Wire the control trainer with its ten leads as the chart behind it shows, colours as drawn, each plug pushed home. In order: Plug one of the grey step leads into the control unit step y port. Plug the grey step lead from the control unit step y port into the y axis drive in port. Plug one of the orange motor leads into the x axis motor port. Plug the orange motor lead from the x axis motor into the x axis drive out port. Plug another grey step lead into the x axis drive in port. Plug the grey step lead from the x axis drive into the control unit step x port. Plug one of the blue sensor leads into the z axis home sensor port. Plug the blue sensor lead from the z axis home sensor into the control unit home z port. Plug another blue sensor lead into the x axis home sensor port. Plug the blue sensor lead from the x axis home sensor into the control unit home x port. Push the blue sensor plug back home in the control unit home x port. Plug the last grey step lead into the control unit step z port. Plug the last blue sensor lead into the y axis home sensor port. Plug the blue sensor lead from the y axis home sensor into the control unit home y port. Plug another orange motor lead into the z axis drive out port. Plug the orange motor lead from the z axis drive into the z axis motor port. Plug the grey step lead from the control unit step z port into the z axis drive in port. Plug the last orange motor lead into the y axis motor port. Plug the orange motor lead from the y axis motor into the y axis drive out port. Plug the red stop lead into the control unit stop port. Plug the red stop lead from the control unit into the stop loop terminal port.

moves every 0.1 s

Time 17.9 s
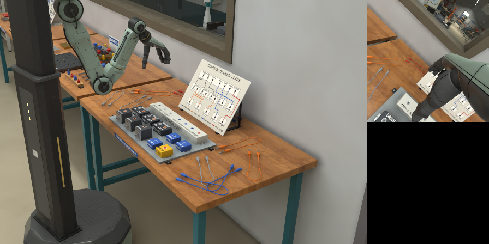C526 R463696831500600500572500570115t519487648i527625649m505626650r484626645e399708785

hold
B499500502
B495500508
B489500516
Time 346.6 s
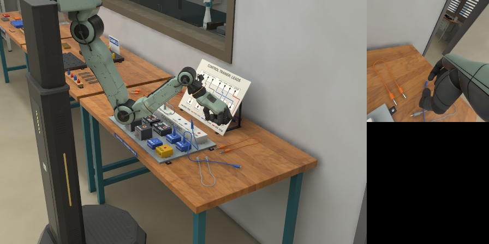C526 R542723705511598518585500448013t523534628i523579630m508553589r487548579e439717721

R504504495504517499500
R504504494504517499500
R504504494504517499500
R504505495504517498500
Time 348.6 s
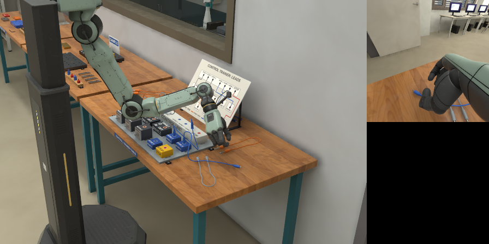C526 R554742691552585487472502404013t523534628i523579630m508553589r487548579e445715730

R504524496495514498500
R504526496495512501500
R503526497496510503500
R502523498497507504500
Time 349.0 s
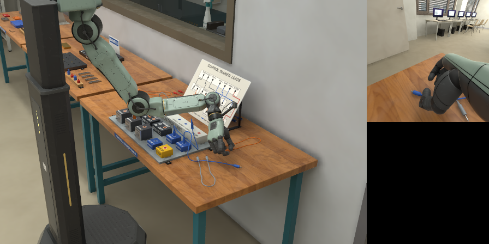C526 R555754689547584472456494410013t523534628i523579630m508553589r487548579e452711732

R501516499498503504500
R501509499499501503500
R500505499
hold
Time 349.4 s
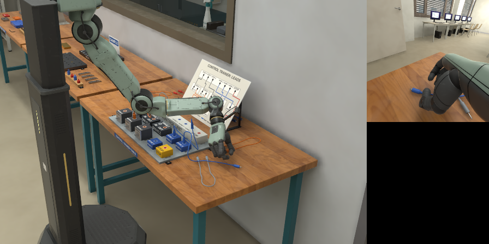C526 R555758688543585470455491411013t523534628i523579630m508553589r487548579e455709732

hold
hold
R502503499t500502500i500497500
R505507498t500501500i500498499
R510511496t500505499i501494498m500500498r500500498
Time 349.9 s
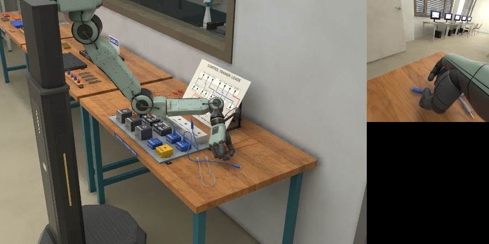C526 R556759688543585470455491411011t523535628i523578630m508553589r487548579e457708732

R512514494500499501500t499501500i500499500m500500501r500500501
R512514494t500501500i500498500m500499500r500500501
R510513496t501505498i501495498m500500497r500500498
R505512498t500499501i500501501m500500501r499500500
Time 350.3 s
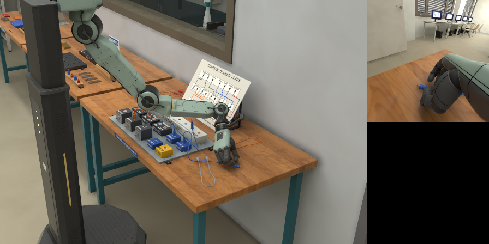C526 R562765686543585470456491411006t523538628i524574629m508552588r487549579e463703731

R501511499t500499501m500500502r500500501
R500507500
R500505500
hold
